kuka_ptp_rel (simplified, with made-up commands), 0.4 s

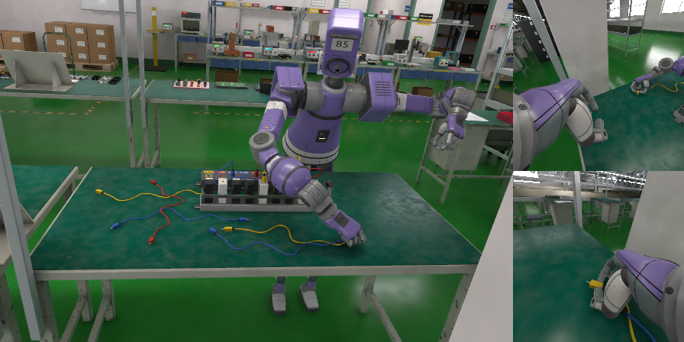R joints 88 26 -69 60 -79 51 165, 598 -32 6, -30 37 -88, 77 64 1, 2, tips 18 35 105, 20 58 107, 7 45 63, -10 42 56. L joints -22 81 69 123 105 -65 26, 406 301 264, -5 -45 -89, -99 13 -1, 9, tips 17 -30 106, 18 -64 108, 7 -44 74, -10 -40 66. Torso joints 415. Base. Camera 1591 -509 692, -90 13 -40, 11 99 7

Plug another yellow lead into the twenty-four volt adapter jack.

R: PTP_REL {A1 2.62, A2 11.61, A3 1.09, A4 15.86, A5 -1.86, A6 1.16, A7 0.73}
R: GRIP(0.0)
R: SET_thumb({thumb_x 0.1, thumb_y 2.4, thumb_z -1.3})
R: SET_index({index_x 0.2, index_y -2.0, index_z -1.1})
L: GRIP(9.4)
